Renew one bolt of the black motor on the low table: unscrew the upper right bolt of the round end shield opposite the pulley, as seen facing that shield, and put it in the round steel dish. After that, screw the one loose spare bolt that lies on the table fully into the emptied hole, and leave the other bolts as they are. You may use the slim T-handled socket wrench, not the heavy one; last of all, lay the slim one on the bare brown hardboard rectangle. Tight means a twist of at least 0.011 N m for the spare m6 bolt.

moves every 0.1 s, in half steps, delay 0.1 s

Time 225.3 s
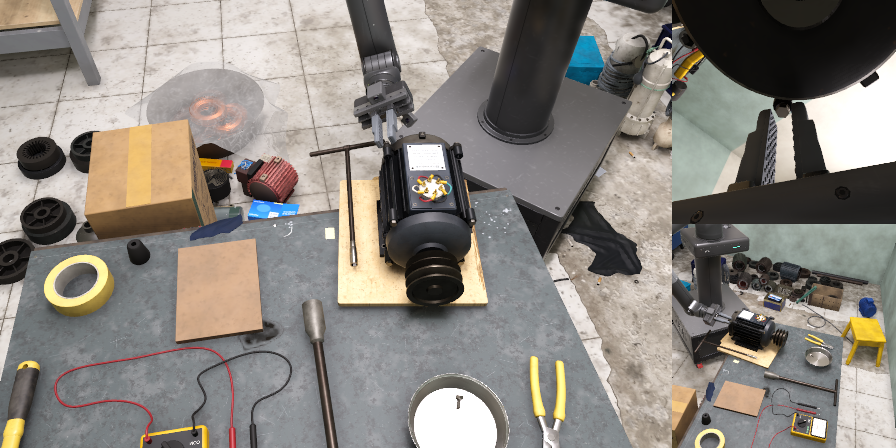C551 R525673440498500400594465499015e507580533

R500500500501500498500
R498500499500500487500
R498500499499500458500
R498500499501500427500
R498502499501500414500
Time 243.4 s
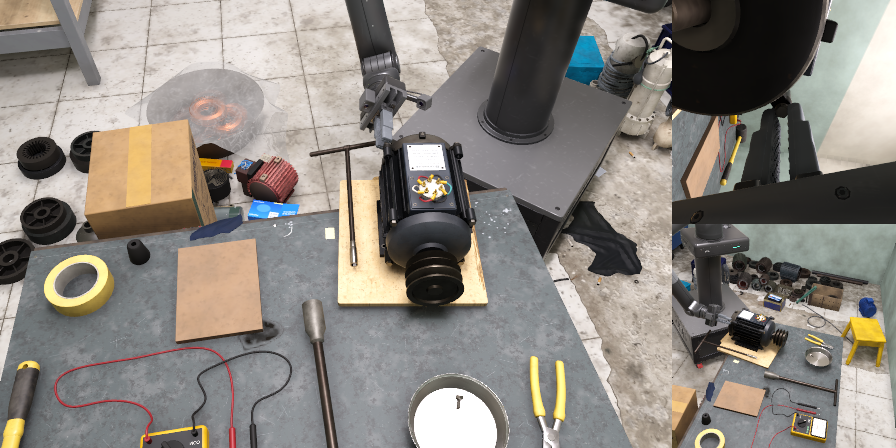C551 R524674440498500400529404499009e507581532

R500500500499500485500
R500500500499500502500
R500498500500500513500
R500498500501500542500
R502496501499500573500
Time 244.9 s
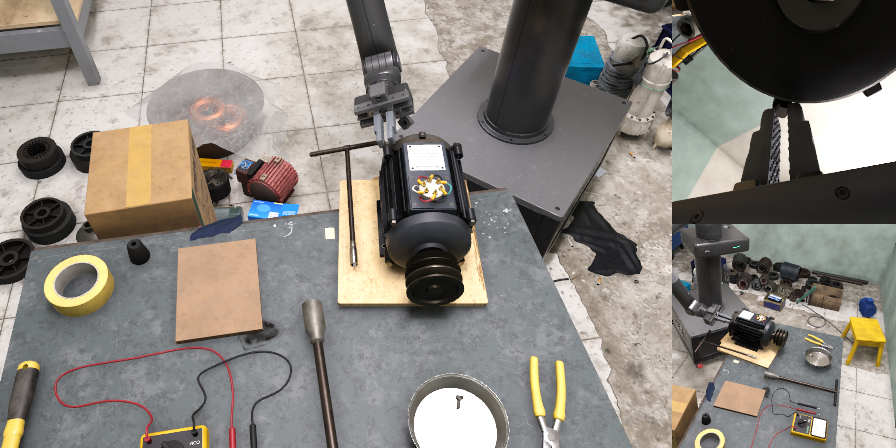C551 R525673439498500400589455499009e507580533

R498502499501500414500
R498502499499500411500
R498504499500500410500
R500504500500500416506e502504501
R500502500500500449500
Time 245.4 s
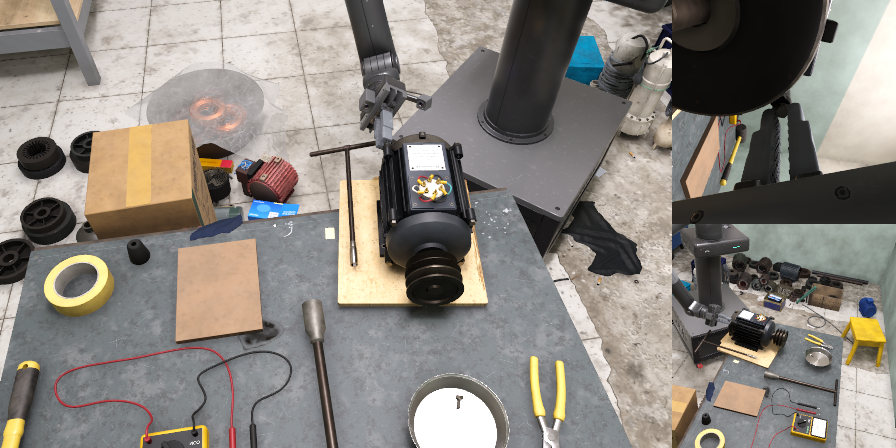C551 R524674439498500400529404499009e507580532

R500500500499500485500
R500500500499500504500
R500498500500500513500
R500498500501500542500
R502496501500500571500
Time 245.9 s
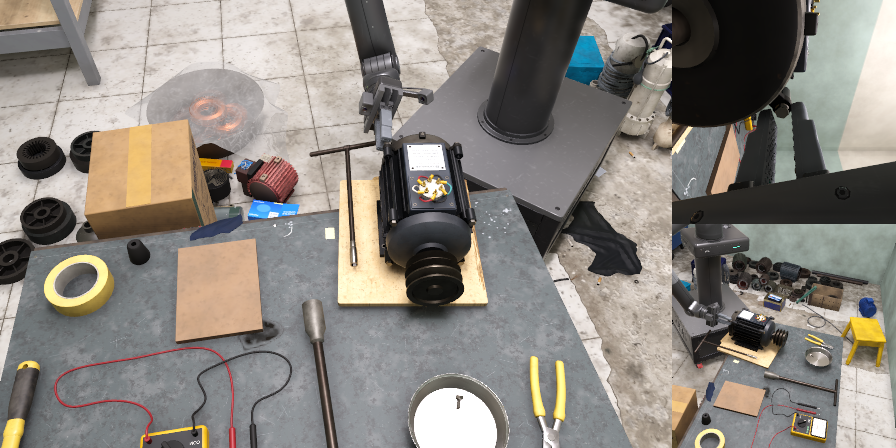C551 R524674439498500400536407499015e507581532

R503496499499500586500
R503496499501500589500
R504496501500500590500e499500508
R504498501500500584500
R502498501500500552500
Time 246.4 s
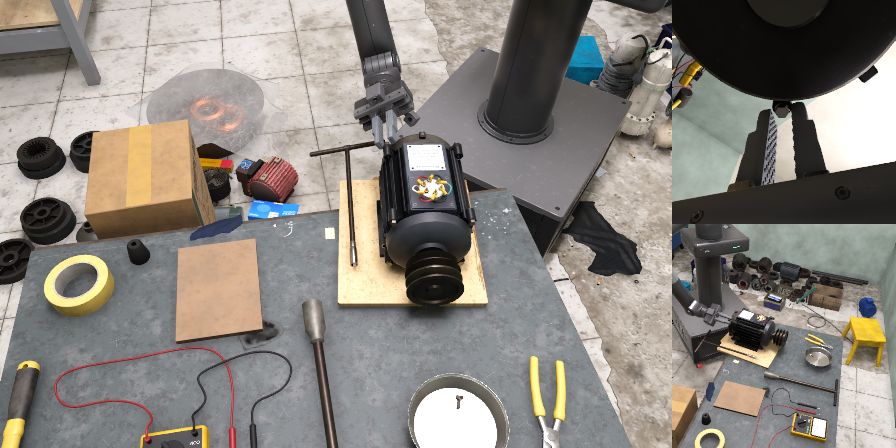C551 R525673439498500400592461499015e507581533

hold
R500500500501500503500
hold
hold
R500498500499500497492
R500498500499500496500
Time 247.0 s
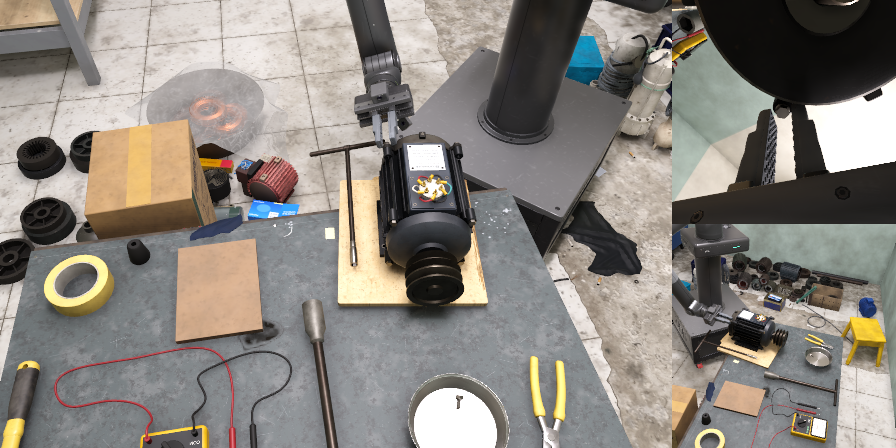C551 R525673439498500400595469499015e507580533

R500500500500500494500
R499500502500500487500
R499500502501500458500
R497502501500500429500
R497502501499500413500
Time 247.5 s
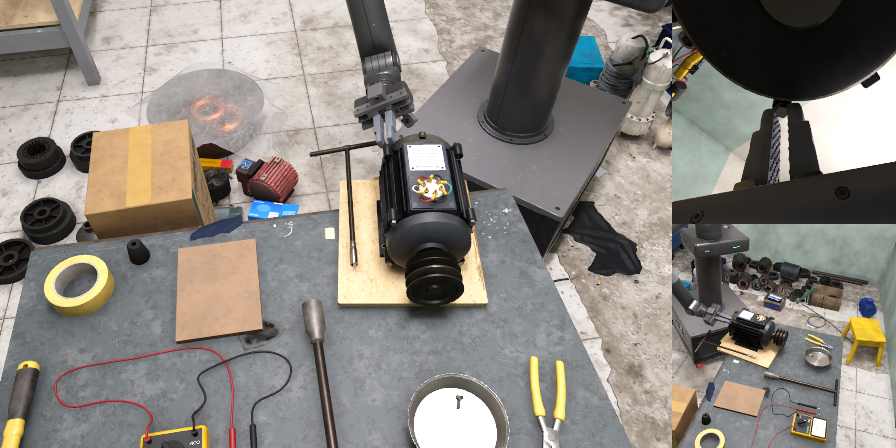C551 R524673439498500400581442499009e507580532

R497502501500500410500
R498504499500500410500e501504503
R500504500500500416506
R500502500500500449500
hold
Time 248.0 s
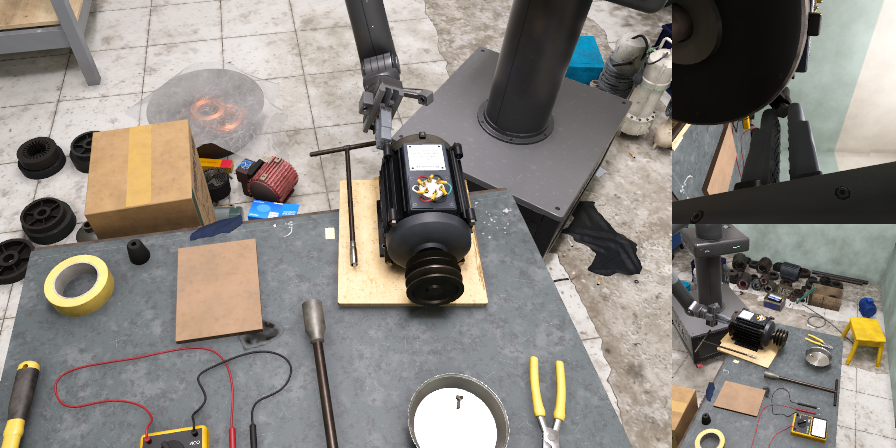C551 R524674439498500400522402499009e507581532

R502498501499500504500
R500498500499500515500
R500498500501500542500
R500498500500500571500
R502496501499500586500
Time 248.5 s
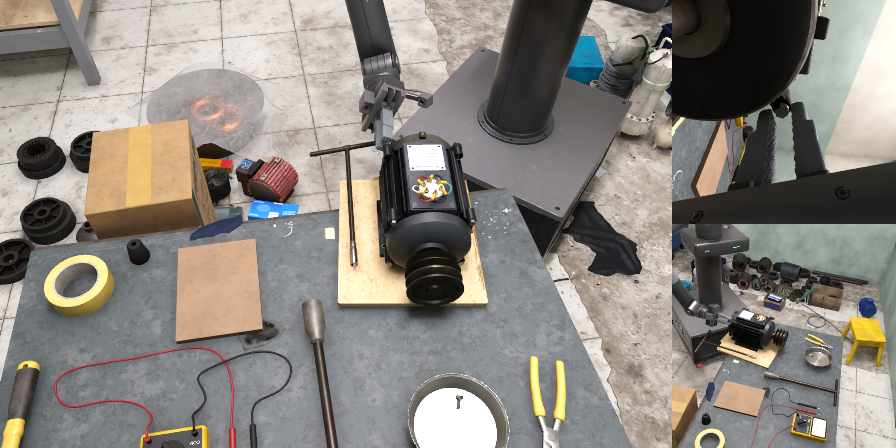C551 R524674439498500400550413499015e507581532

R504496501501500589500
R504496499501500589500
R503498499501500582492e501500509
R503498499500500551500
hold
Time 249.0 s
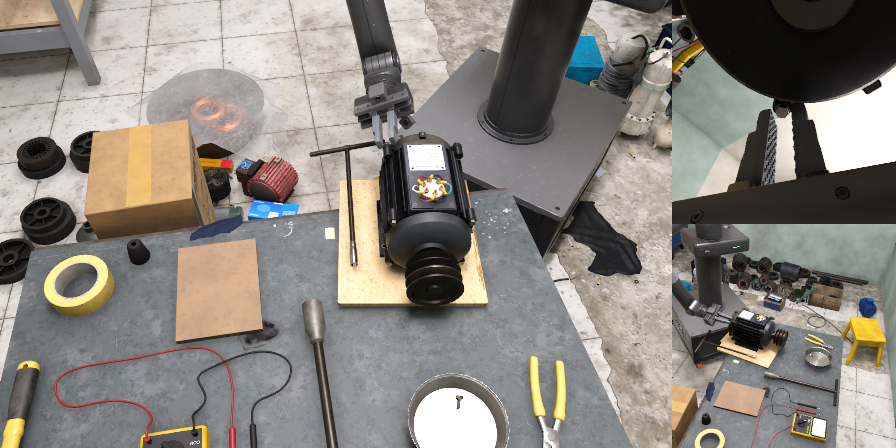C551 R525673439498500400594467498015e507581533

R500500500501500498500
R499500502500500487500
R498500499499500458500
R497500501501500427500
R497502501499500413500
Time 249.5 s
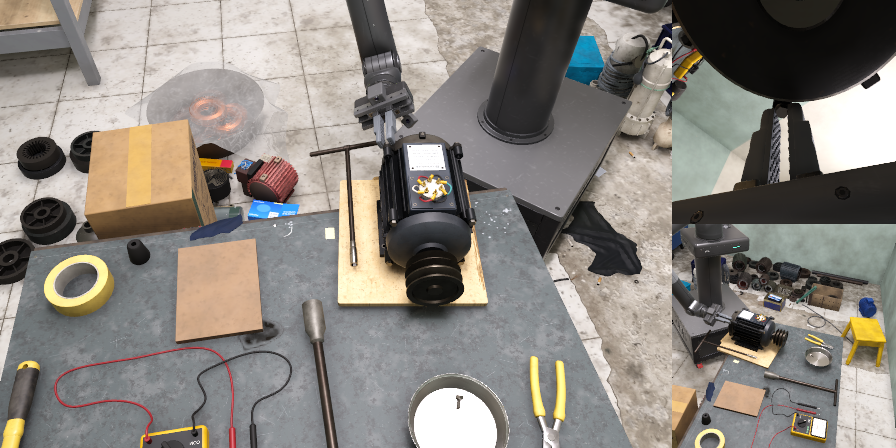C551 R525673439498500400581441498009e507580532

R497502501499500411500
R498502499500500410500
R498502499500500416506
R500502500500500449500
R500500500499500485500
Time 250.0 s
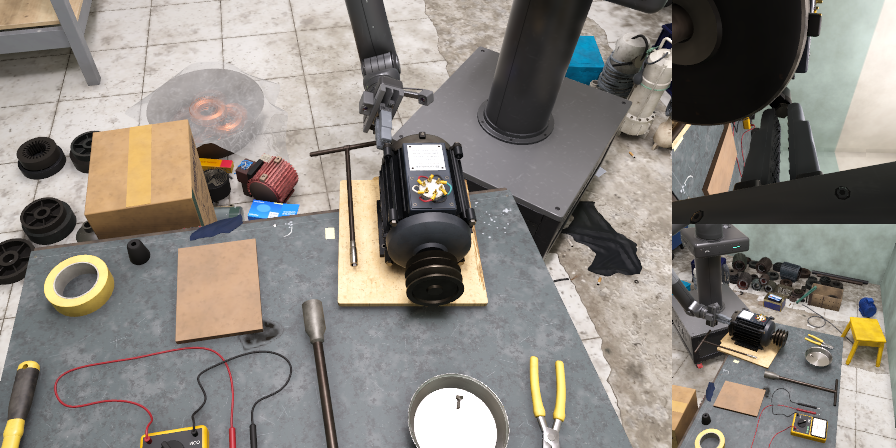C551 R524674439498500400522402499009e507580531

R500498500499500504500
R500498500500500513500e502502507
R500498500499500542500e501502509
R502498501500500571500e501500504
R502496501501500587500e499498502
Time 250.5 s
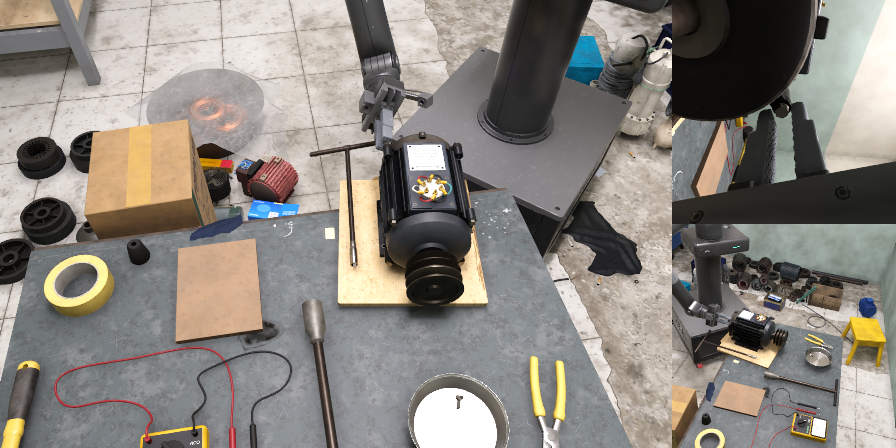C551 R524674439498500400549413499015e507581532

R502496501501500589500e501498504
R504496499500500590500
R504498499500500584492
R502498501500500551500
hold
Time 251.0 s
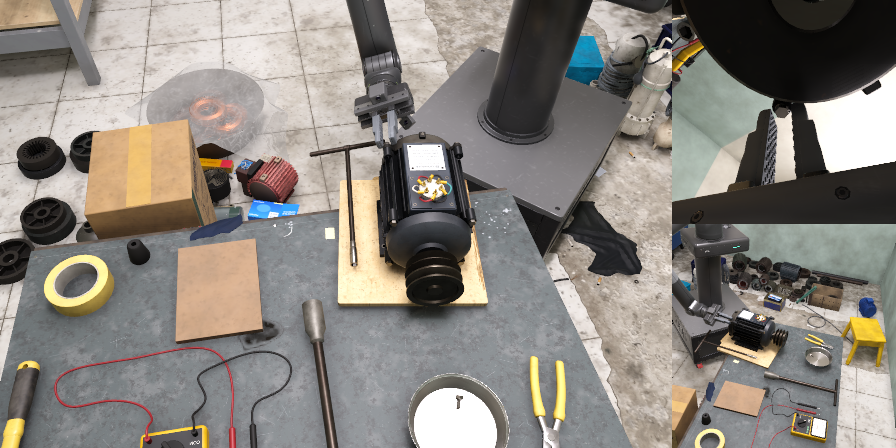C551 R525673439498500400595467498013e507580533

R500500500501500496500
R500500500501500485500
R498500499499500458500
R498502499500500429500
R498502499501500414500
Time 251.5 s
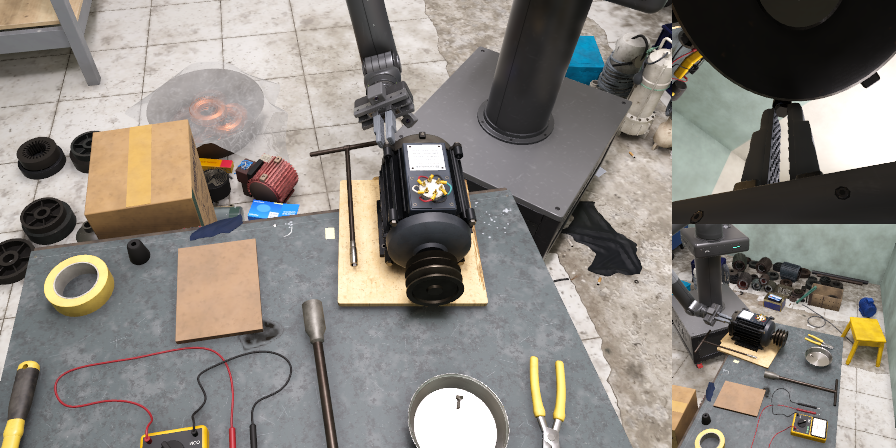C551 R525673439498500400581441498009e507580532

R498502499499500411500
R498504499499500411500e502506501
R498504499500498416506e501506503
R501502498500498449500e500504500
Re501502498
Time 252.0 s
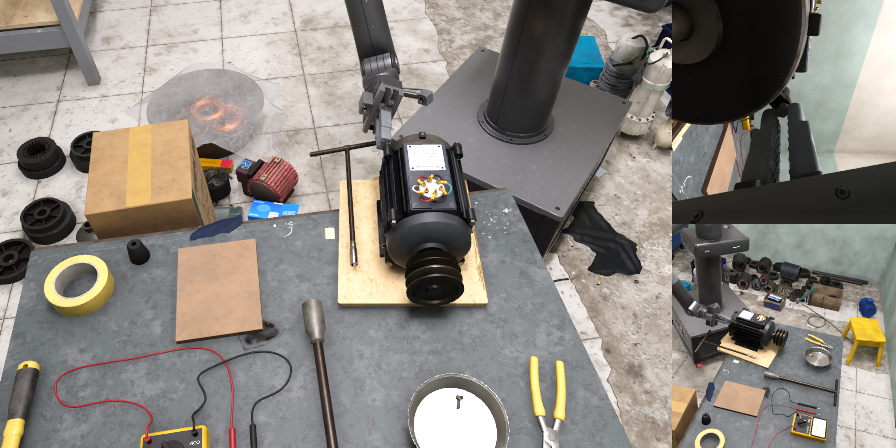C551 R524674439498500400523403500009e507581532

R501498498499500502500
R500498500500502513500
R499498502501502542500
R502498501500500571500
R502496501499500586500
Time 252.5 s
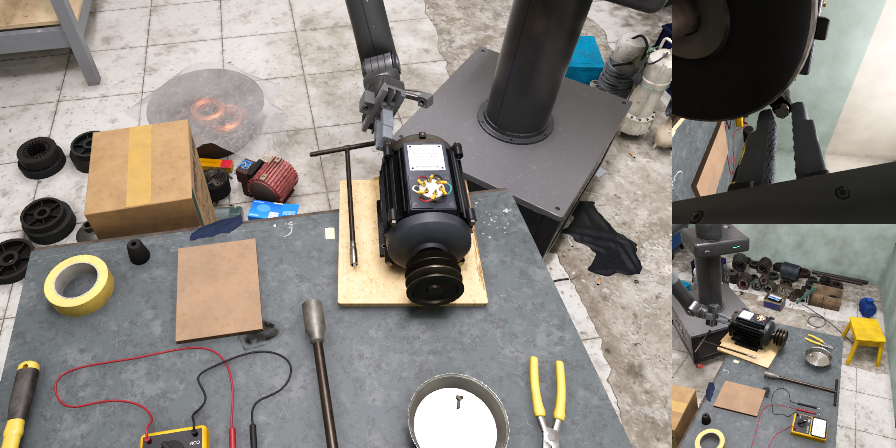C551 R524674439498500400549413499015e507581532

R502496501500500590500
R502496501500500590500
R504498499501500582500
R503498499500500551500
R500498500500500519500
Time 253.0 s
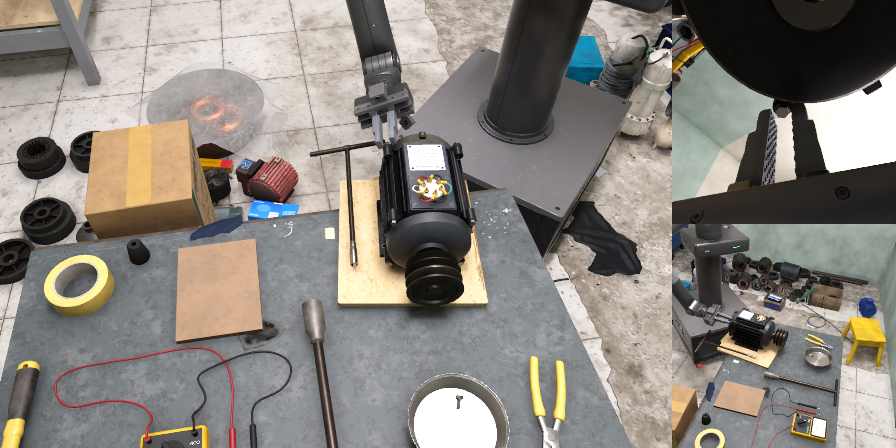C551 R525673439498500400595467499015e507580532

R500500500
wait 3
R500498500501500498492
R500498500501500496500
R499500502500500494500
R499500502500500487500
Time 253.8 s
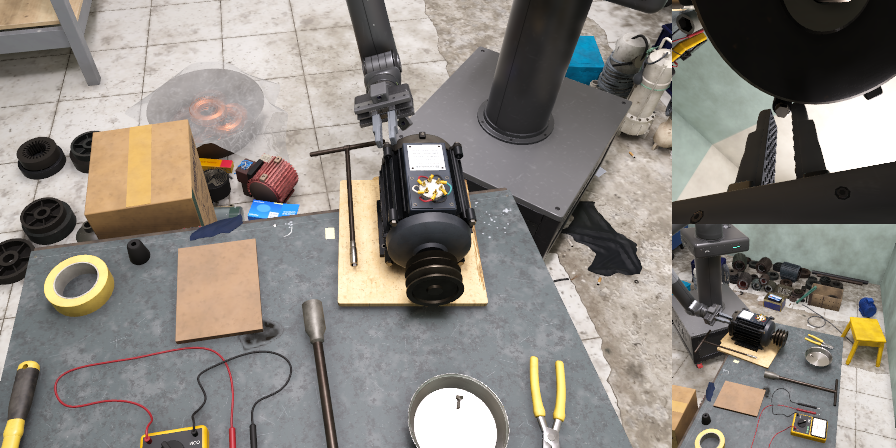C551 R525673439498500400594467498015e507580532

R500500500501500458500e501502504
R498500499500500429500
R498502499499500413500
R498502499499500411500
R498502499499500411500
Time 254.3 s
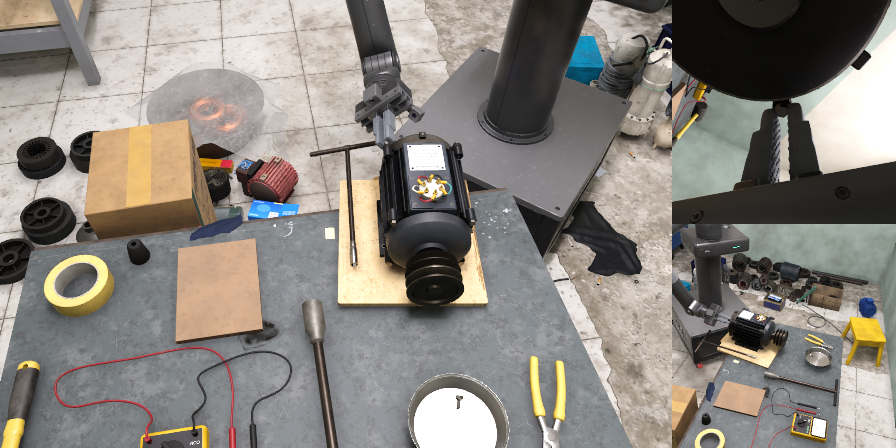C551 R524674439498500400564423499009e507580532

R500502500499500418506
R500502500500500449500
hold
R500498500499500502500
R500498500500500513500
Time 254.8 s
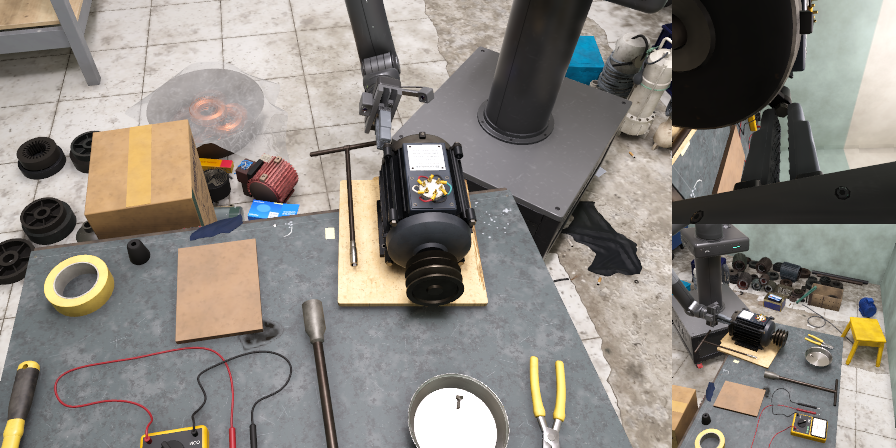C551 R524674439498500400522402499009e507580531

R500498500501500542500e502502507
R502496501499500573500e501502509
R502496501499500586500e500500506
R503496499501500589500e499498502
R504498499501500589500e499498504
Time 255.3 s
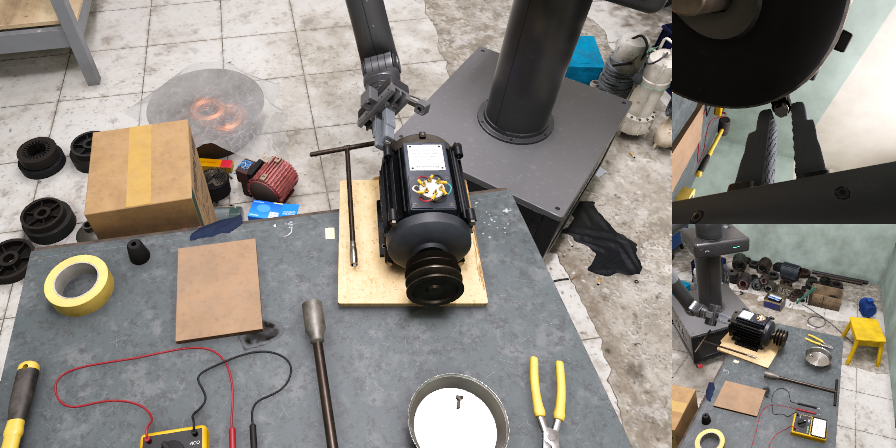C551 R524674439498500400569428499015e507580532

R504498499501500582492e501500504
R502498501500500551500
hold
R500500500501500498500
R500500500500500487500
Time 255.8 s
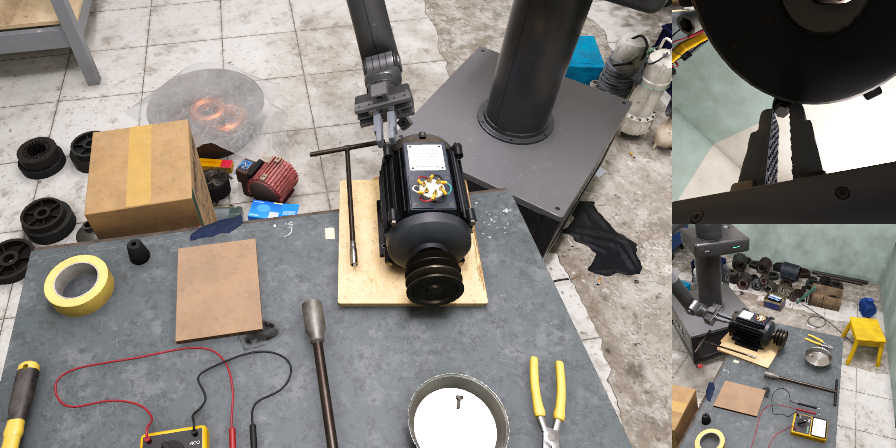C551 R525673439498500400595468498010e507580533

R498500499499500458500
R498502499501500427500
R498502499501500414500
R498502499499500411500
R498502499498500411500
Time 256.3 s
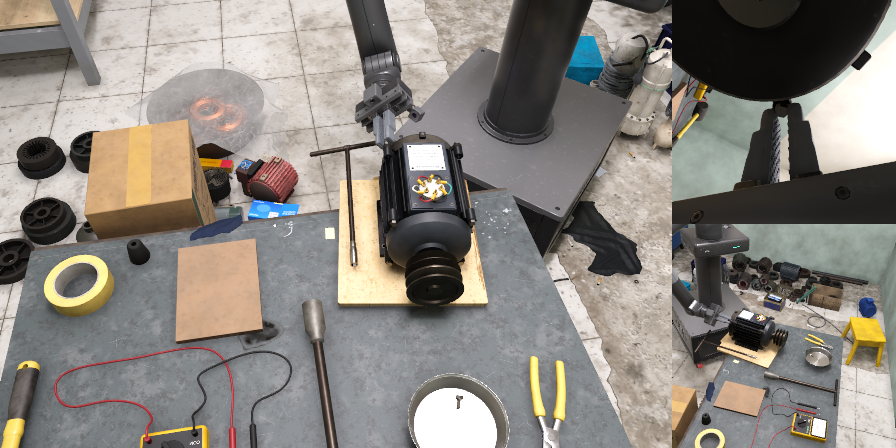C551 R524674439498501400564423498009e507580532

R498502499500500416506e502504501
R500502500500500449500
hold
R500498500499500502500
R500498500500498513500
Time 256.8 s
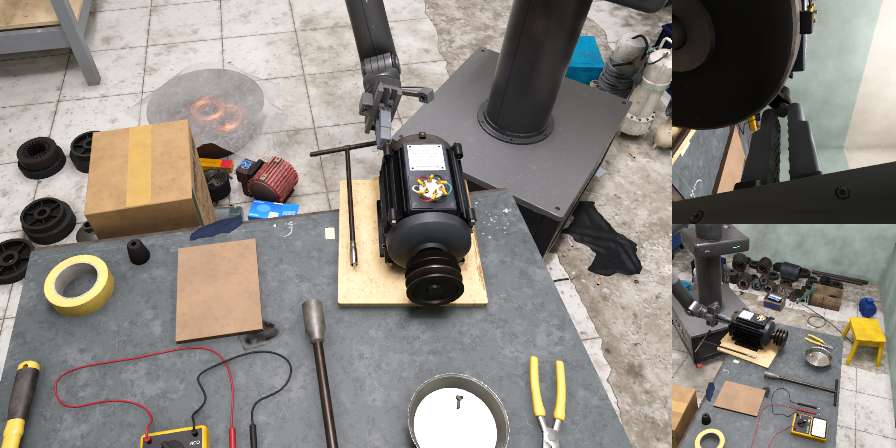C551 R524674439498500400522402499009e507581532

R503498499499498542500
R503496499499500573500
R502496501501500587500
R502496501501500589500
R504496499500500590500
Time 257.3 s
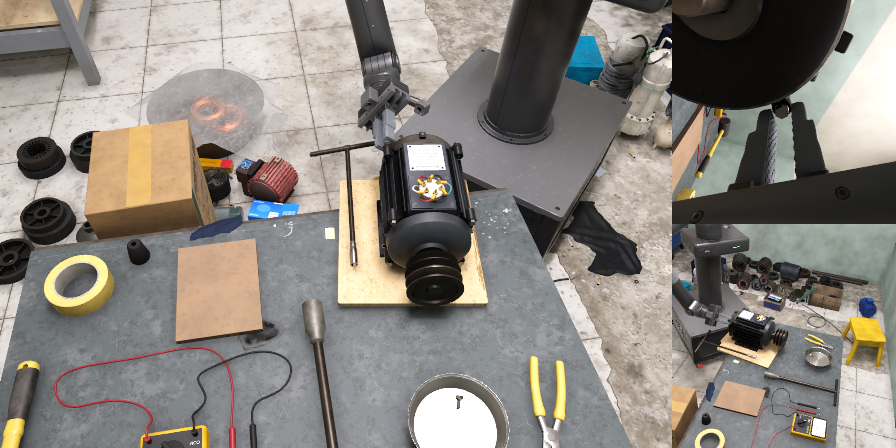C551 R524674439498501400569428498015e507580532

R504498499500500584492
R502498501500500551500
R500498500499500515500
R500500500499500496500
R500500500500500487500e502504507
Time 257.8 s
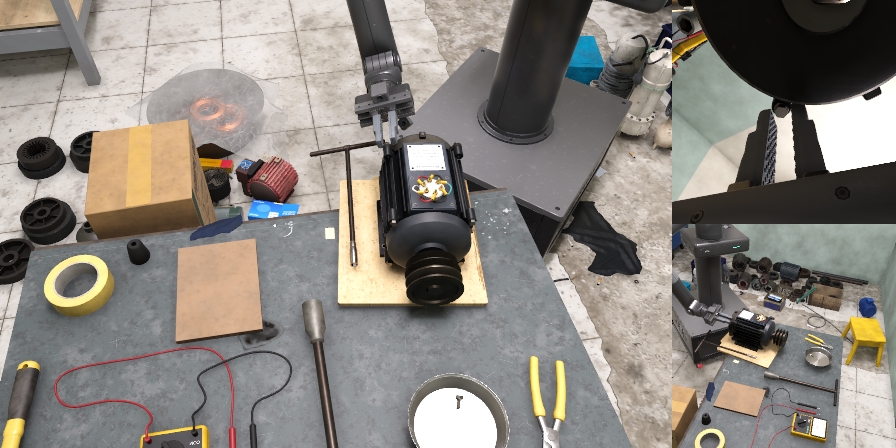C551 R525673439498500400595467498010e507580532

R498500499501500458500
R497502501501500427500
R497502501499500413500
R498502499499500411500
R498502499499500411500
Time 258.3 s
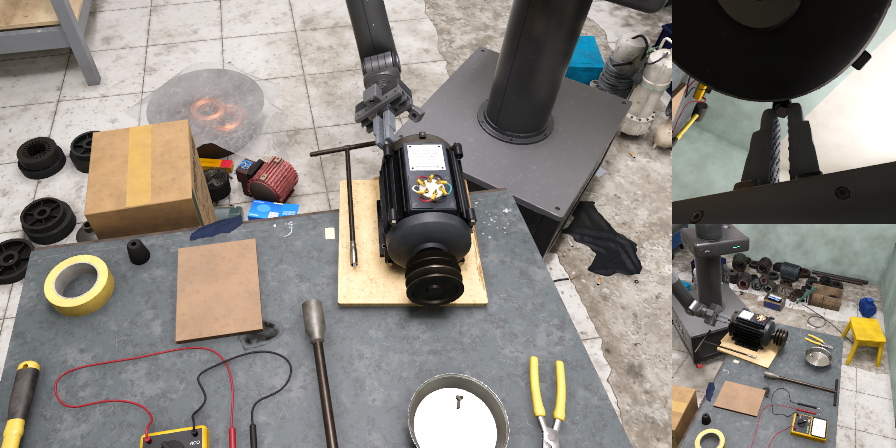C551 R524674439498500400564423499009e507580532

R500502500499500418506
R500502500500500449500e501504504
hold
R500498500499500502500
R500498500500500513500
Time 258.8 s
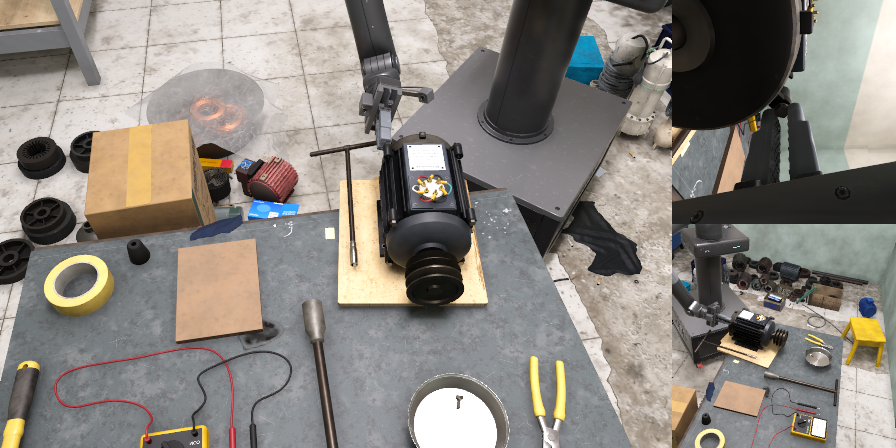C551 R524674439498500400522402499014e507581532

R500498500501500542500
R502496501499500573500
R502496501499500586500
R503496499501500589500
R504498499501500589500
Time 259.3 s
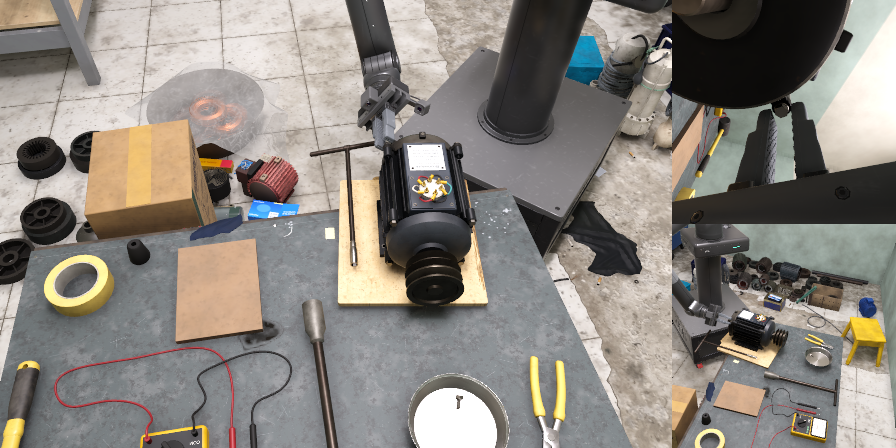C551 R524674439498500400569428498015e507580532

R504498499500500584500e502502507
R502498501500500552500
R500498500500500519500
hold
hold
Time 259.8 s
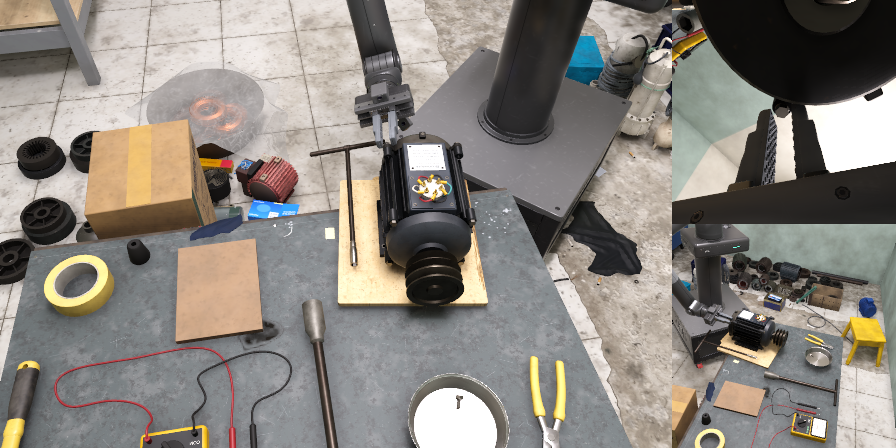C551 R525673439498500400595469498015e507580533

R499500502501500496492
hold
R499500502500500494500
R498500499500500487500
R498502499499500458500
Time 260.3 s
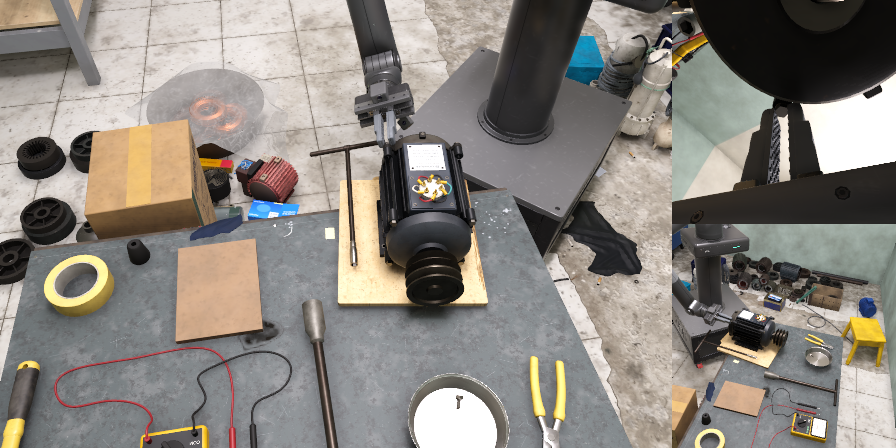C551 R525673439498500400593464498009e507580533

R496502499500500429500
R496502499501500414500
R496504499500500410500
R498504499500500410500
R498504499499500418506e501504503
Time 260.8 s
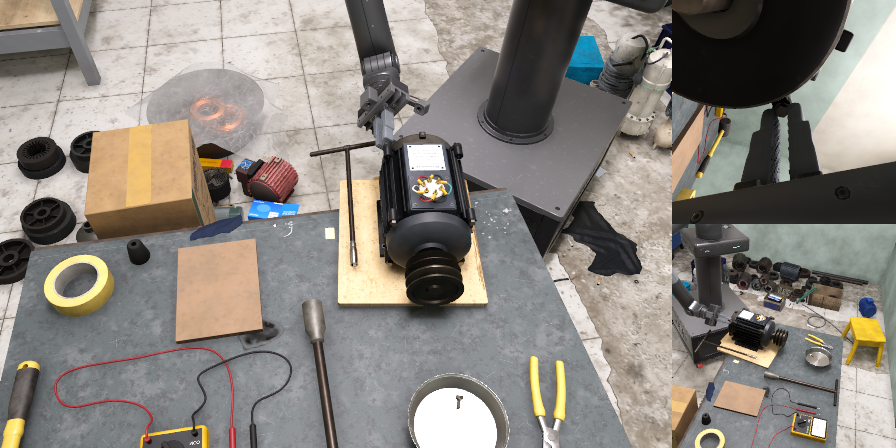C551 R524674439498500400542409499009e507580531

R498502499499500451500
hold
R500500500501500503500
R500500500500500513500
R502498501501500542500
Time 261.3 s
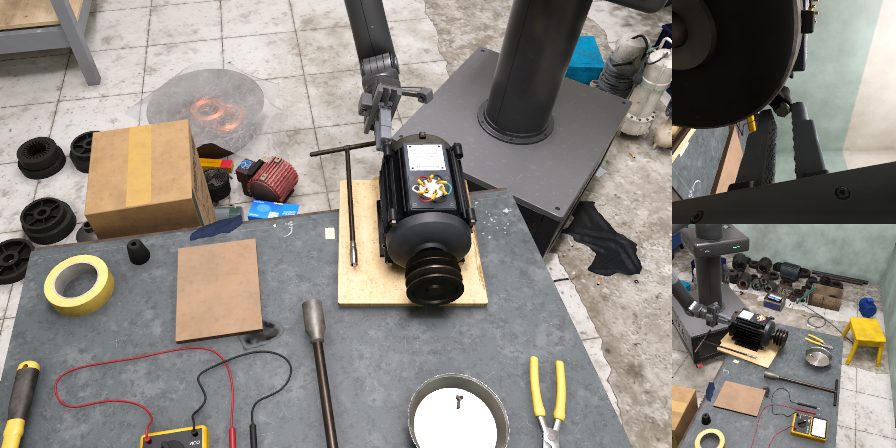C551 R524674439499500400526403499015e507581531

R502496501500500571500
R502496501499500586500
R503496499501500589500
R504496499500500590500
R504498499500500584492e501502509
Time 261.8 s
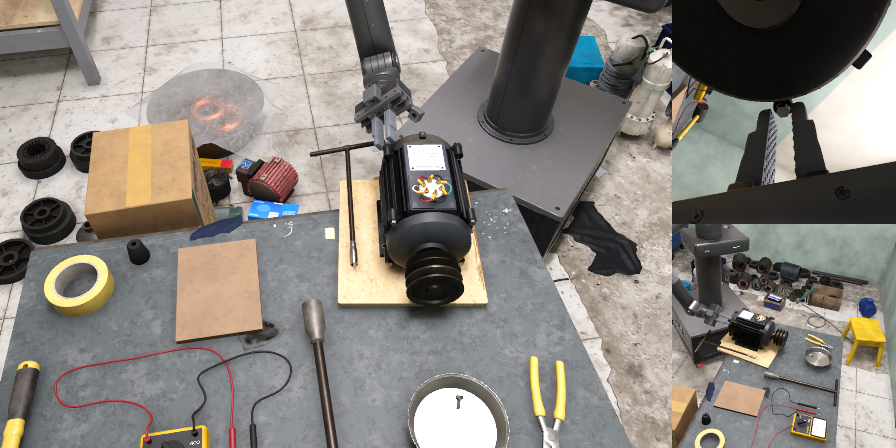C551 R525673439499500400585448499015e507580532

R502498501500500551500
R500498500499500515500
R500498500499500496500
R498500499500500487500
R498500499501500458500
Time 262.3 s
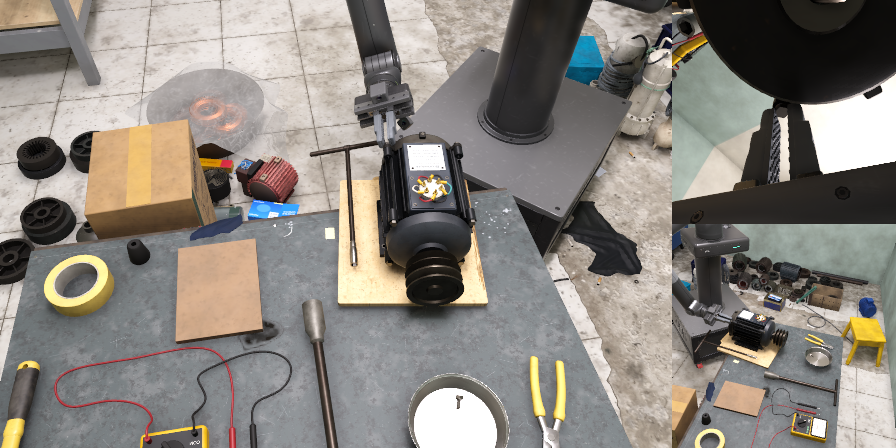C551 R525673439499500400593464499009e507580533

R496502501500500429500
R496502501499502413500
R496502499500502410500
R498504499500500410500
R498504499499500418506
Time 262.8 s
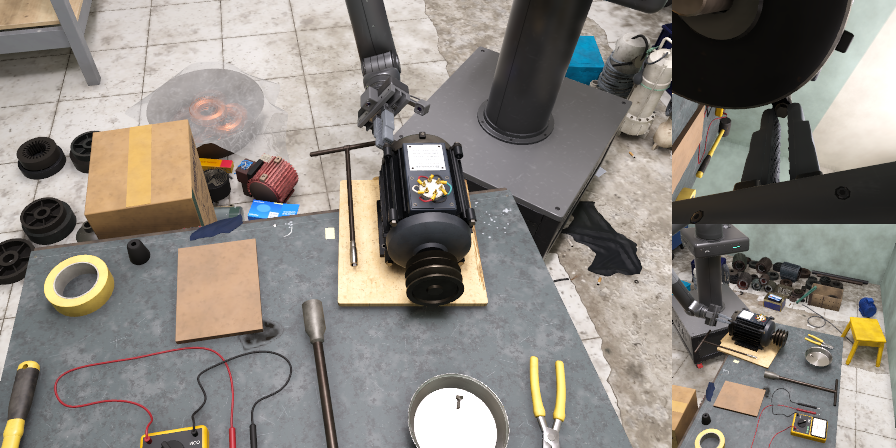C551 R524674439498500400542409499009e507580531

R498502499500500449500e501504504
R500500500501500485500
R500500500501500504500
R500500500500500513500
R500498500499500542500
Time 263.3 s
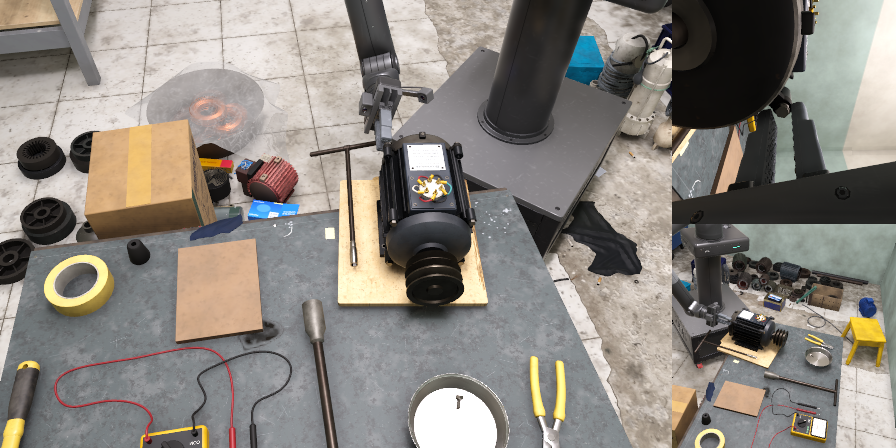C551 R524674439498501400526403499015e507581532

R502496501500500571500
R503496499499500586500
R503496499501500589500
R504496499500500590500
R504496501500500584492
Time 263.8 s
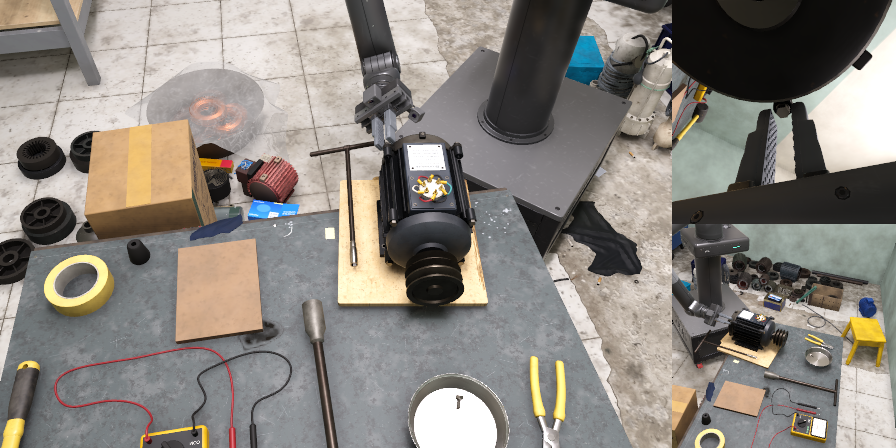C551 R525673439498500400585448498015e507580532

R502498501500500551500
R500500500499500515500
R500500500501500496500
R500500500500500487500e500502506
R498500499499500458500e500504506
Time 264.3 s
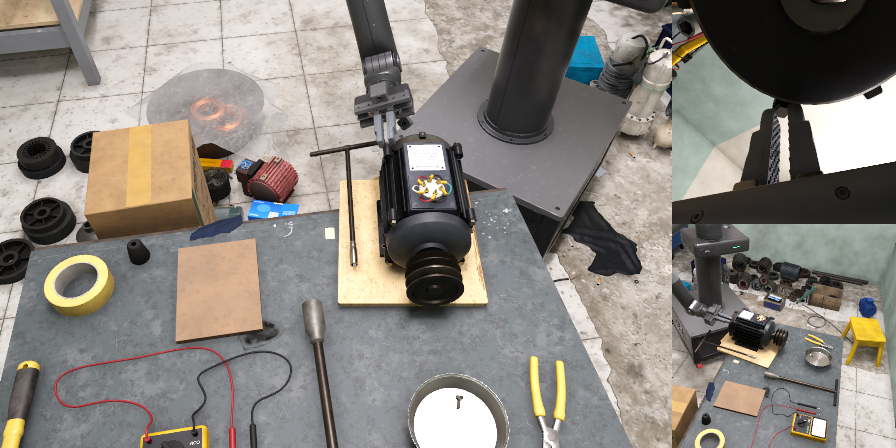C551 R525673439499500400593464498009e507580532

R496502499500500429500
R496502499501500414500
R496502499500500410500
R498504499500500410500
R498504499499502418506
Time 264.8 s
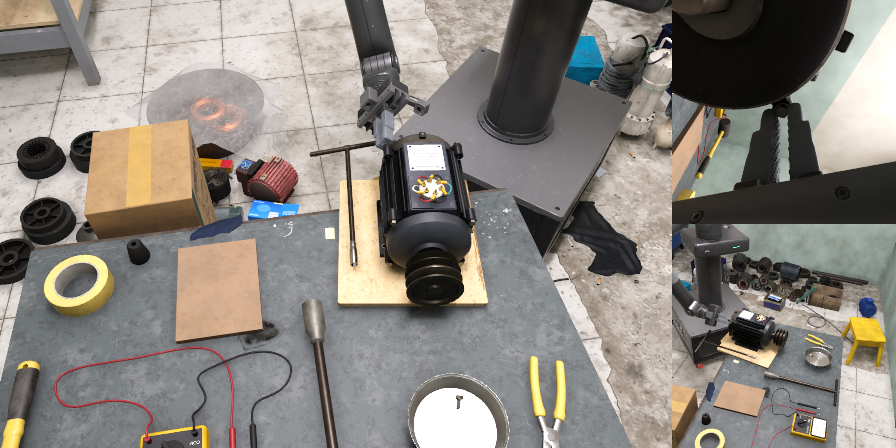C551 R524674439499500400542409499009e507580531

R498502499500502449500
R500500500501500485500
R500500500501500504500
R500500500500500513500
R500498500499500542500e501502509
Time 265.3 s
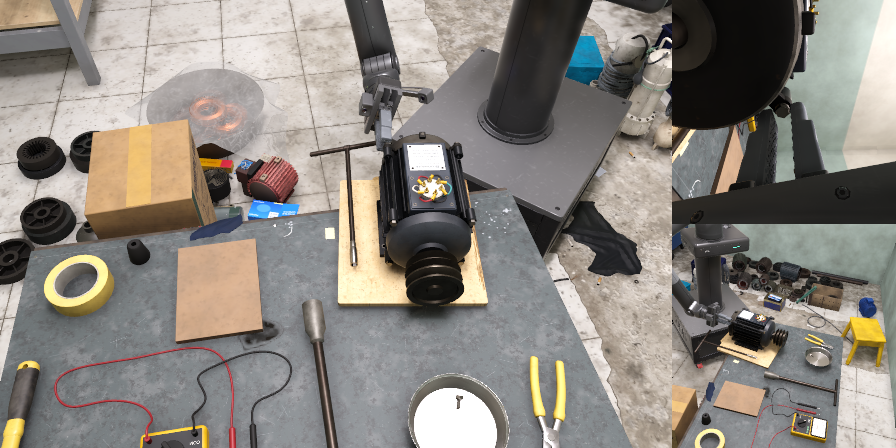C551 R524674439498500400526403499015e507580531

R502496501500500571500e501500509
R502496501501500587500e500498506
R503496499501500589500
R503496499501500589500
R504496499500500584500
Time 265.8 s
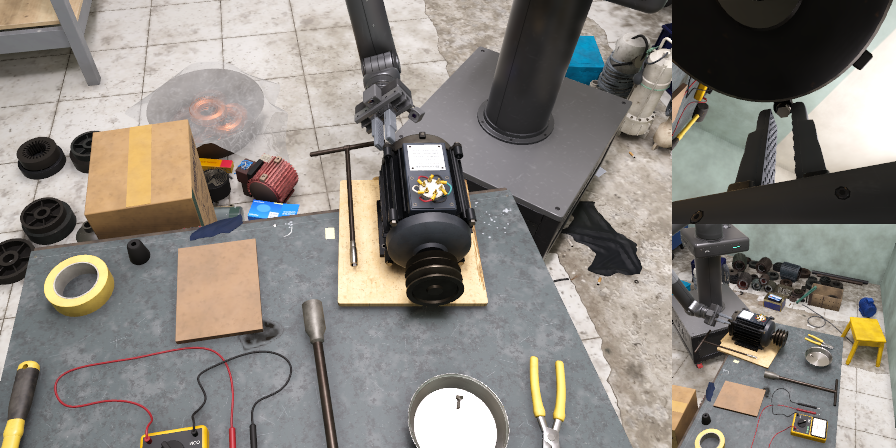C551 R525674439498500400585447498015e507580532

R502498501500500552500
R502500501500500519500
hold
hold
R498498499499500497492
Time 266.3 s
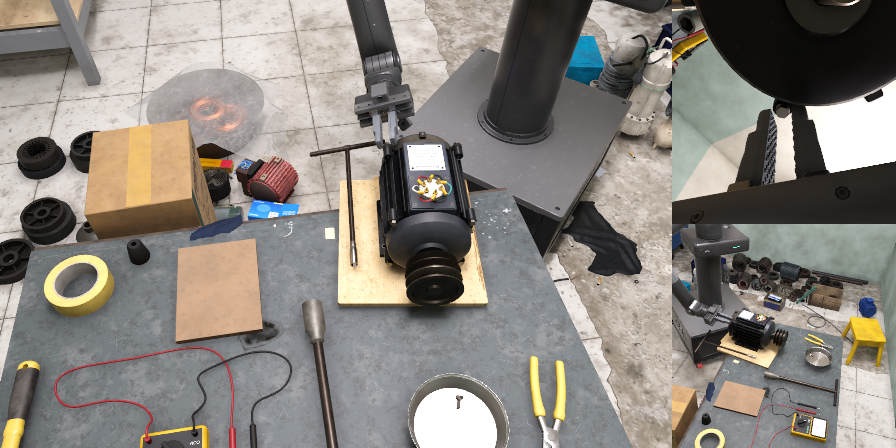C551 R525673439498500400595469498015e507580532

R498498499499500496500
R500500500500500494500
R500500500500500487500
R498500499501500458500
R496502499500500429500
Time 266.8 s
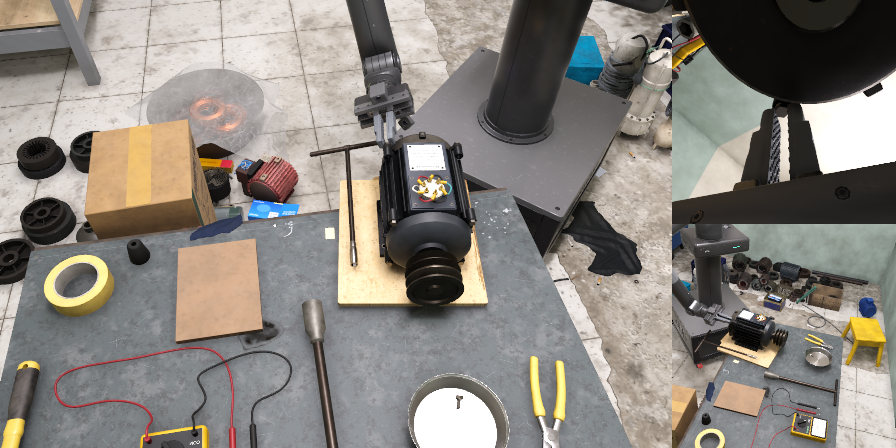C551 R525673439498500400589454498009e507580532

R496502499499500413500
R496502499499500411500e502504501
R498504499499500411500e501504503
R498504499500500416506e501504498
R498502499500500449500
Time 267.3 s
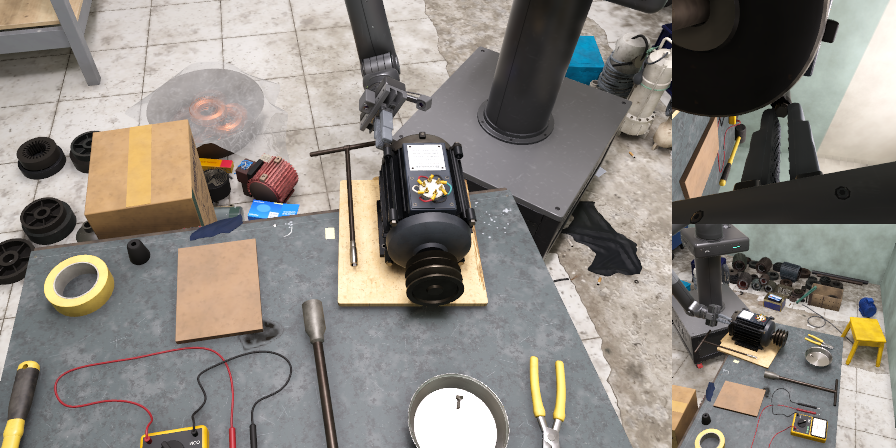C551 R524674439498500400528404499009e507581531

R500500500
R500500500499500502500
R500498500500500513500
R500498500501500542500
R502496501500500571500
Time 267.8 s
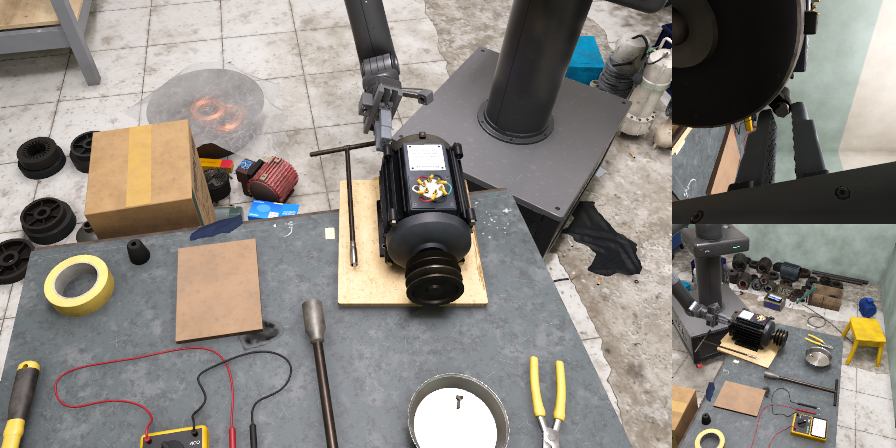C551 R524674439498500400535406499015e507580531

R503496499499500586500
R503496499500500590500
R504496501500500590500e501500509
R504498501501500582492
R502498501500500551500
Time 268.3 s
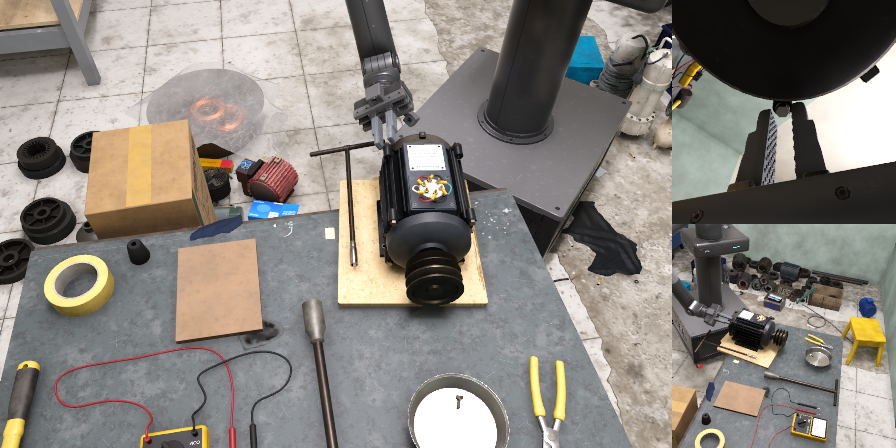C551 R525673439498500400592461499015e507580532

R501498498499500515500
R500500500499500497500
R500500500500500487500
R498502499501500458500
R496502499501500427500
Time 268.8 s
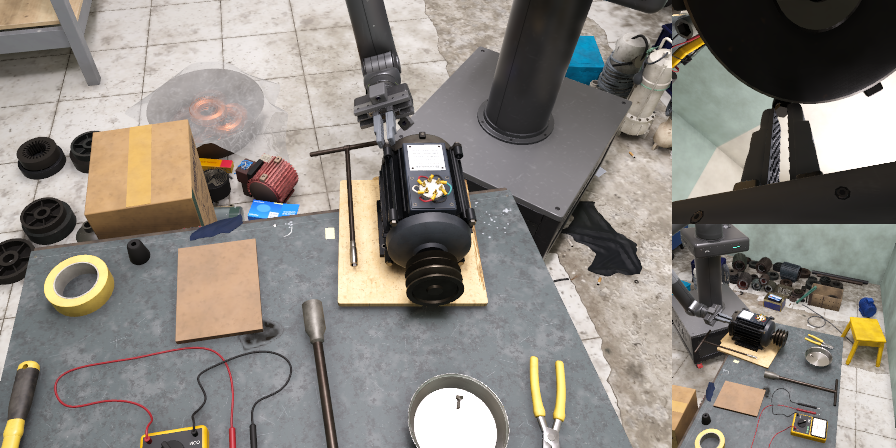C551 R525673439499500400589454499009e507580532

R496502499501500414500
R498504499501500412500
R498504499500500410500e501504503
R498504499500500416506
R500502500500500449500
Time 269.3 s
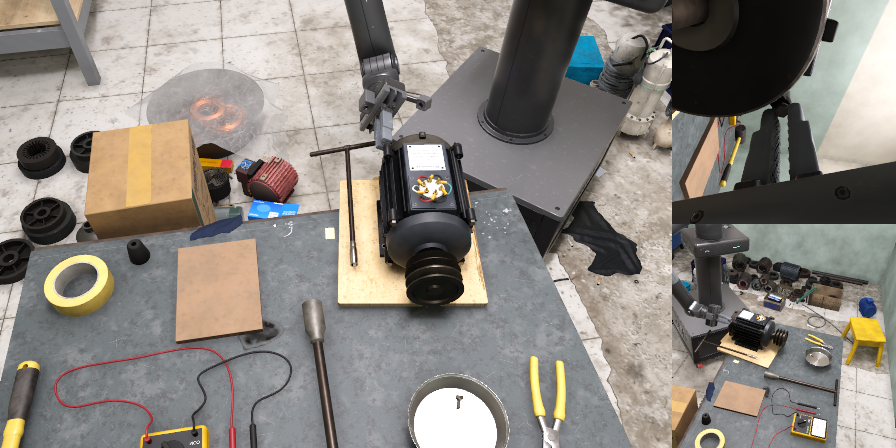C551 R524674439498500400528404500009e507581531

R500500500501500485500
R500500500499500502500
R500498500500500513500
R500498500501500542500
R502496501499500573500
